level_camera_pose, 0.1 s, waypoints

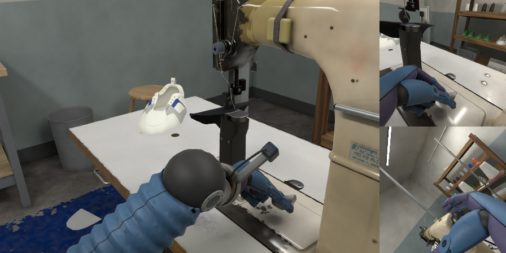R 247 -45 120, -62 -12 78, 79 -6 62, 116, tips 15 -27 139, 23 111 142, 6 111 142, -11 111 137. L 155 380 503, 74 67 6, 8 0 -100, 0, tips 19 -36 144, 16 -52 143, 7 -38 66, -9 -36 57. Camera 1176, -2 40 92, 100 4 0
R562489280438488578579494562116t500500500i500500500m500500500r500500500 L539595376574567506508500400000t500500500i500500500m500500500r500500500

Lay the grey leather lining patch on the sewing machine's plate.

R561489280438488578579494562116 L539597376574567506508500400000t498483497i502521491m500500499
